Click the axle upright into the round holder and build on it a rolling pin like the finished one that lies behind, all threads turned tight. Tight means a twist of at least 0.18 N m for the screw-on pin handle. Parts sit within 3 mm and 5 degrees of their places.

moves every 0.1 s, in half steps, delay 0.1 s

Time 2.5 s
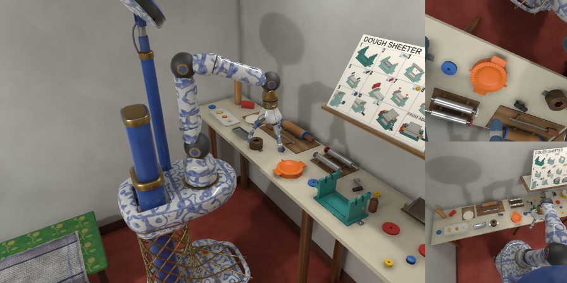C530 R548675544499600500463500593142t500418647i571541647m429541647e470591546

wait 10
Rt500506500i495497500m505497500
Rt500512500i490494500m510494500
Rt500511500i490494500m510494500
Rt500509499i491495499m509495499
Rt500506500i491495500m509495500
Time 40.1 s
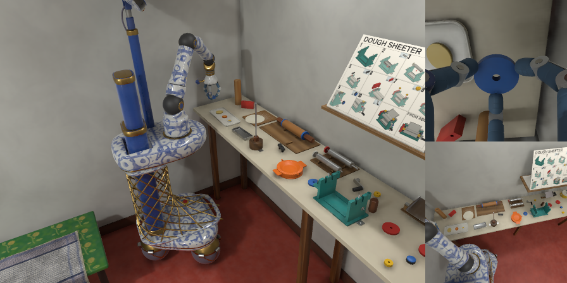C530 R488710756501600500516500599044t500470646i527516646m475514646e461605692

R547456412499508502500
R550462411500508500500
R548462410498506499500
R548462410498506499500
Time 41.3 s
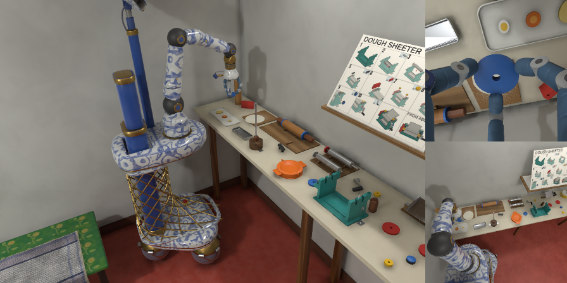C530 R519684697500600501532499595044t500470646i527516646m475514646e451593660

R545460408497506501500
R543460407498508499500
R540460408498508499500
R537458409498506499500
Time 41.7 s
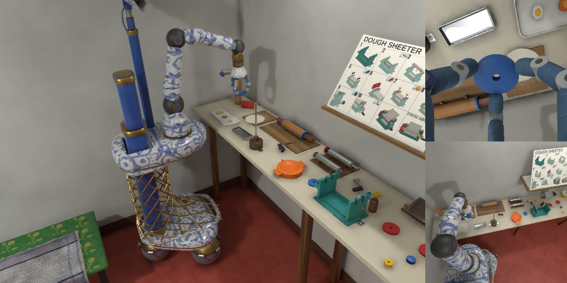C530 R528675677500600501537499593044t500470646i527516646m475514646e451592657

R536458407498506499500
R533458405498508499500
R532458407498506499500
R531456408498506499500
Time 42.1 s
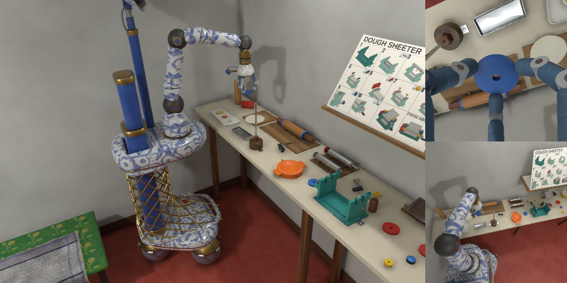C530 R535666657500600501541499591044t500470646i527516646m475514646e454593655

R530456406498508499500
R528458407499508502500
R528460411499506502500
R522466426498504499500
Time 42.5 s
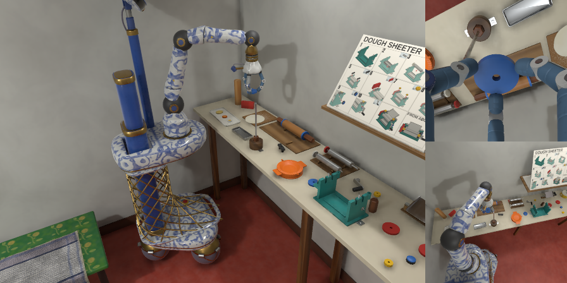C530 R543655634499600501546500589044t500470646i527516646m475514646e462595653

R515474445498504499500
R508486470
R504496491
hold
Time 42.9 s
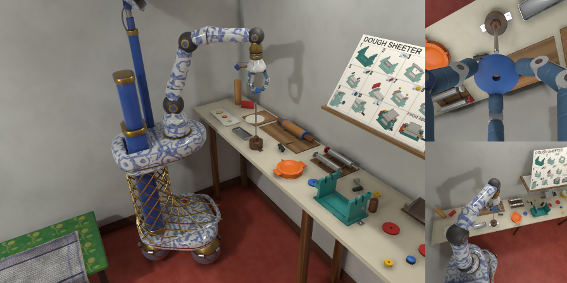C530 R544653629499600500547500588044t500470646i527516646m475514646e466596651

hold
R497524501
R497548501t500508497i491494497m511495496
R497554501
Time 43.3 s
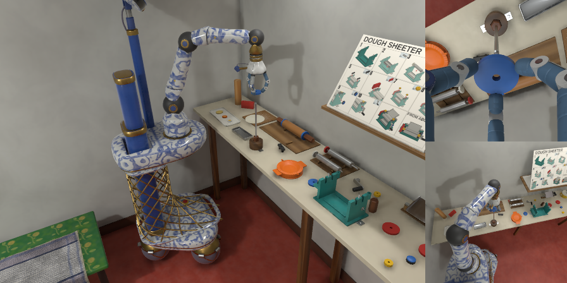C530 R544659629500600500547500588044t500470646i527516646m475515646e466596651

R497548501
R497536501
R498522499
R500516500
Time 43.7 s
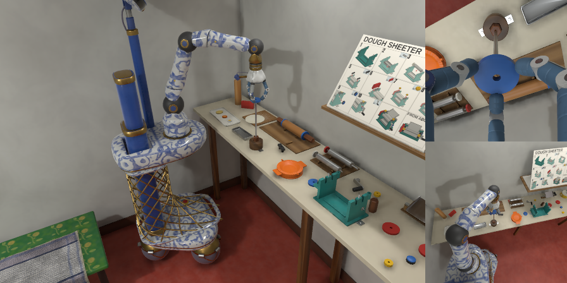C530 R543666629500600500547500588044t500470646i527516646m475515646e465596652

R500514500
R500508500
hold
hold
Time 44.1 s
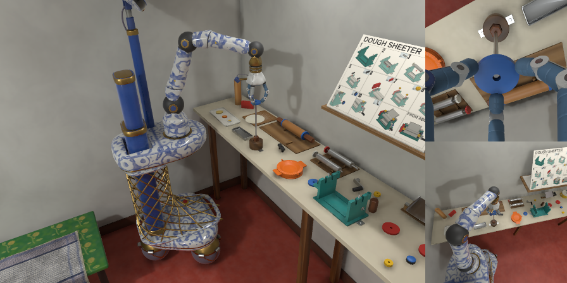C530 R543668629500600500547500588044t500470646i527516646m475515646e466596652

R500502500500516500500
R501506498500532500500
R501508498500536500500
R500506500500536500500
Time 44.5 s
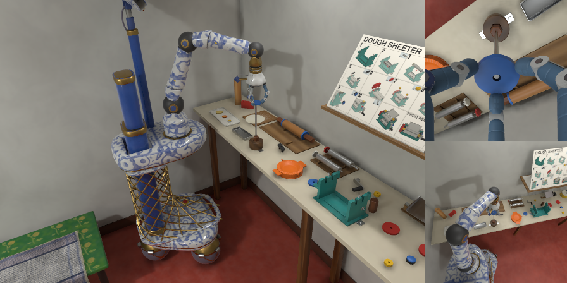C530 R543669629500600500563500578044t500470646i527516646m475515646e466596652

R500506500500536500500
R500506500498534499500
R499508502490520497500
R498512504479508497500
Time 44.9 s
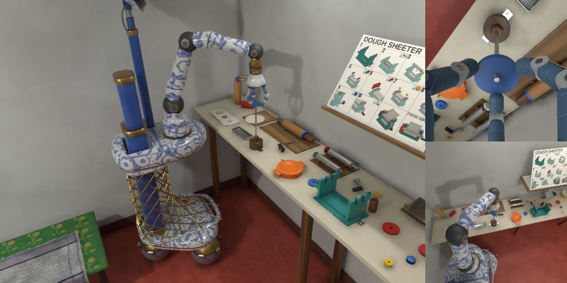C530 R543671629500600497579502561044t500470646i527516646m475515646e465596653

R499520506470502497500m510493496
R499522506465500494500
R500524504463500493500
R498526504464500496500
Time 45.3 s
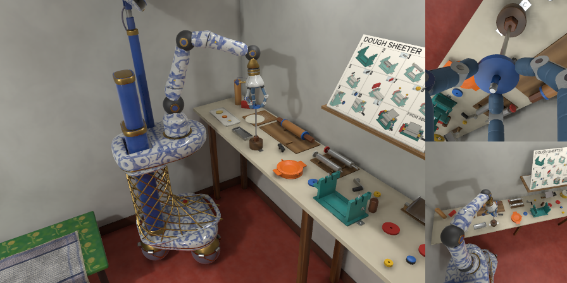C530 R543676630504595469580515558041t500473645i527515646m476513646e462595656

R498532504463500498500
R499532502464500496500t500504499i490494497m506497498
R501538498467500495500e516508535
R502552496470500497500m501500501e525512539
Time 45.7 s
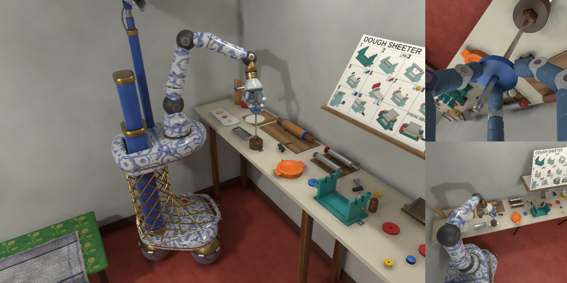C530 R543683631508584447580527554031t500475644i524515644m484507642e464596662

R501574494480500499500t500504499m500501501
R502594492i494494499m500503501
R501602489t500504499i496494500m499503501
R501600489t500503499i497495500m498504501
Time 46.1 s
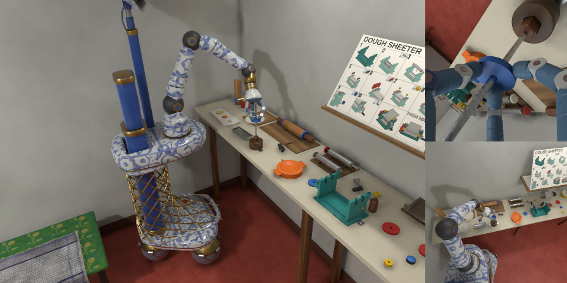C530 R543699631508581442580529552031t500475645i524514644m484507643e472600668

R501586489t500502500m497504502
R502566492i494497499m499502501
R498534499t500494502i503503502m493504503
Rt500494502m492505503
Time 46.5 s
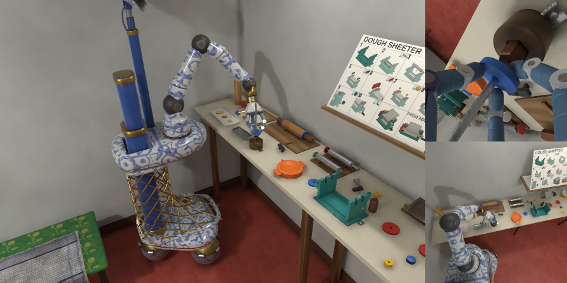C530 R543713629507581442580530552030t500476645i521511645m481511645e480605672

Ri504503502
Rm497502501
hold
hold
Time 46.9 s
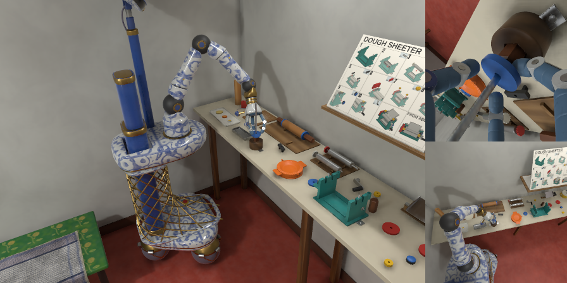C530 R543713630508581442580530552042t500471646i525514646m475515647e480605672

R500498500t500495500i505503500m496502500
Rt500489500i509506500m491505500
R501506503t500488500i511507500m489506500
R499512506
R498508517
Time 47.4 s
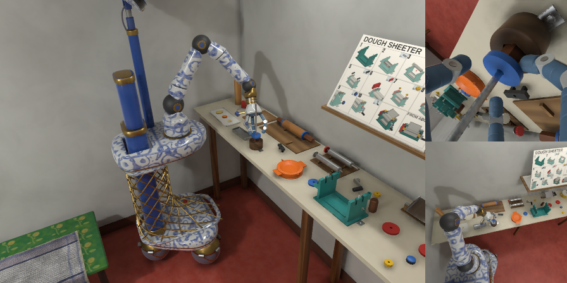C530 R543714630508581442580530552065t500459647i535520647m465520647e481606673

R496498527
R494478535
R495456542
R493438556
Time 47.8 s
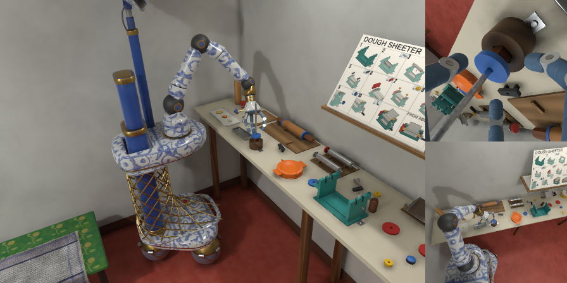C530 R542708639508581442580529552068t500458647i536521646m464521647e477604674

R490430571503500499500
R489444586508500502500
R490462598512500503500
R491474607513500504500
